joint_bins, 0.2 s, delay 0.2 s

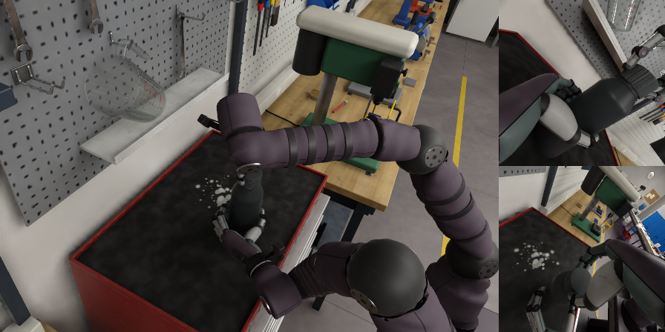R joints -33 44 6 62 -47 112 131, 611 -59 229, 0 0 -100, -8 -100 0, 46, tips 15 11 139, 24 71 140, 6 74 139, -10 37 58, -23 35 52. L joints -18 37 1 131 -14 -67 75, 607 -59 105, 33 -94 0, -94 -33 0, 71, tips 15 1 140, 21 -85 141, 4 -85 141, -12 -85 135, -28 -83 120. Torso joints 529. Camera 369 573 826, 28 -71 -65, -89 -45 12

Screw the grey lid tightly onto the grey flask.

128 128 128 128 128 128 128 108 127 116 130 129 134 129 128 135 130 128 128 128 128 128 128 128 128 128 128 128 128 128 125 128 128 128 128 128 128 128 128 128 128 128 128 128 128 128 128
